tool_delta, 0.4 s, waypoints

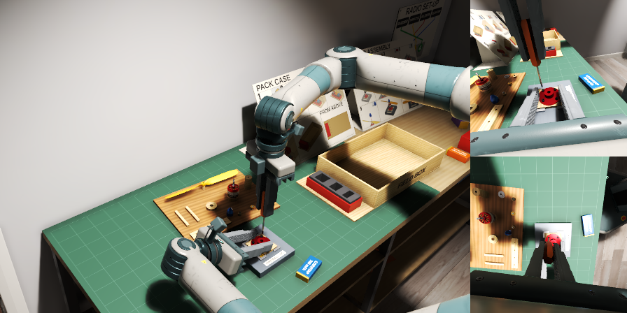R 106 702 829, 1 100 0, 54 -1 -84, 20. L 99 787 802, 70 37 61, 66 0 -75, 45. Base. Camera 835, 3 56 83, 100 -5 0

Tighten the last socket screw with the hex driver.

R500500510500500501480 L499500500500499500500 B500500501
